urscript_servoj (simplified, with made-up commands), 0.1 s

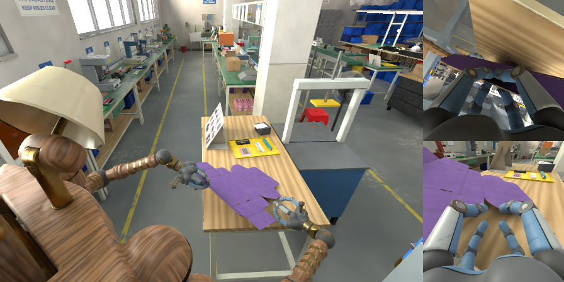R joints 52 43 -46 61 107 -77 51, 829 -345 76, 44 88 -20, 57 -44 -69, 44, tips 0 -32 179, 32 0 179, 0 32 178, -32 0 179. L joints 59 56 -83 128 64 -63 -17, 635 28 193, 38 -69 -62, -3 66 -75, 3, tips 0 11 176, 10 0 176, -2 -11 177, -11 -1 177. Torso joints 282. Base. Camera -33 -467 1019, 69 47 -54, 56 -83 0
right: servoj([0.9093, 0.7462, -0.8051, 1.0637, 1.8607, -1.3501, 0.8851])
right: rq_move(198)
right: set_thumb([0.000, -0.032, 0.179])
right: set_index([0.032, 0.000, 0.179])
right: set_middle([0.000, 0.032, 0.178])
right: set_ring([-0.032, 0.000, 0.179])
left: servoj([1.0302, 0.9719, -1.4546, 2.2343, 1.1244, -1.1038, -0.2966])
left: rq_move(252)
left: set_thumb([0.000, 0.011, 0.176])
left: set_index([0.010, 0.000, 0.176])
left: set_middle([-0.002, -0.011, 0.177])
left: set_ring([-0.011, -0.001, 0.177])
set_torso([0.282])
set_base([0.000, 0.000, 0.0000])

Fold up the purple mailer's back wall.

right: servoj([0.9087, 0.7466, -0.8051, 1.0623, 1.8606, -1.3498, 0.8846])
right: set_thumb([0.000, -0.031, 0.178])
left: servoj([1.0457, 0.9601, -1.4504, 2.2566, 1.1054, -1.0857, -0.3079])
left: rq_move(255)
left: set_thumb([-0.001, -0.006, 0.165])
left: set_index([-0.018, -0.006, 0.155])
left: set_middle([0.000, 0.020, 0.153])
left: set_ring([0.022, 0.000, 0.152])
set_base([0.000, 0.000, -0.0003])
